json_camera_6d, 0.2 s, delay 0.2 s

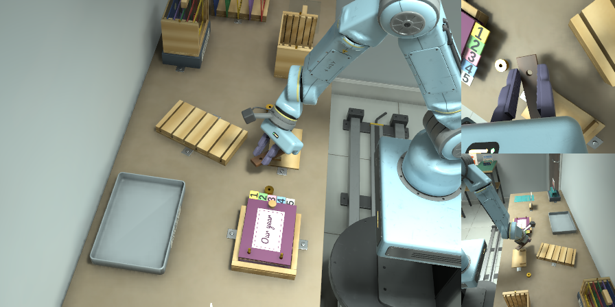R 69 -2 1274, -49 78 40, -57 -63 53, 23. Camera 1859, 3 -62 -78
{"arm": {"position": [0.069, -0.002, 1.274], "rotation": [-0.665, -0.031, -0.746, -0.567, -0.630, 0.531], "gripper": 0.023}}

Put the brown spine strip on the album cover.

{"arm": {"position": [0.061, 0.041, 1.205], "rotation": [-0.772, -0.074, -0.631, -0.346, -0.783, 0.516], "gripper": 0.000}}
